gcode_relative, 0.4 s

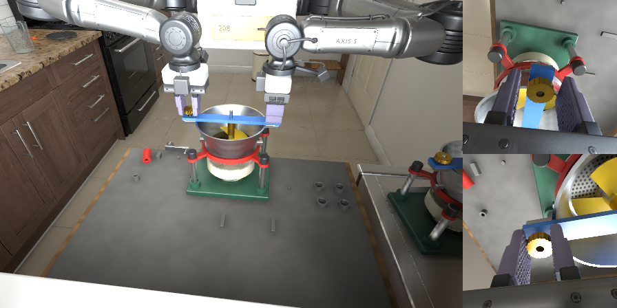R 408 -110 225, -1 0 -100, 0 100 0, 25. L 406 96 224, 0 -1 -100, 100 0 0, 41. Base. Camera 1001 64 549, -79 -9 -61, -12 99 0

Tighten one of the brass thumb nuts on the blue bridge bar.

T1 G91 G1 X-0.2 Y-0.3 Z-1.9 A0.0 B0.0 C0.0 S0.9
T2 G91 G1 X0.0 Y0.0 Z0.0 A0.0 B0.0 C0.0 S1.3
